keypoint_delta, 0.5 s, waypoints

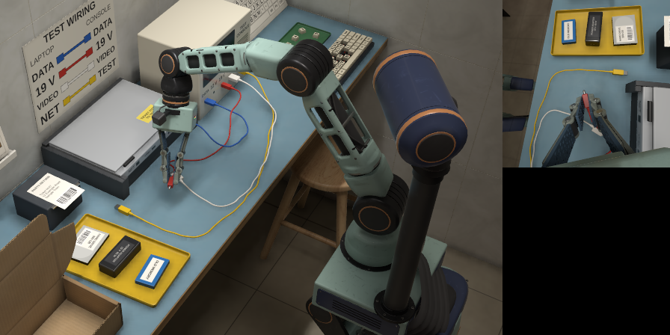R -146 1324 1410, -5 93 -36, -99 0 15, 12. Base. Camera 1412, 2 68 74, 100 -4 0

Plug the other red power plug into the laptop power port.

R578475496442500511474500527
